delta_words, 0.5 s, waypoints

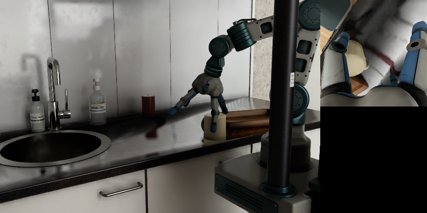R 133 304 1297, -26 94 22, -45 -32 83, 160, tips 0 -93 157, 120 0 141, 0 91 158, -119 0 142. Camera 1286, 0 20 98, 100 2 0

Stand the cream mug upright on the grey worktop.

R right 24 up 3 near 6 ccw 4 tipright 1 close 18t500513500i504500497m500489500r495500496
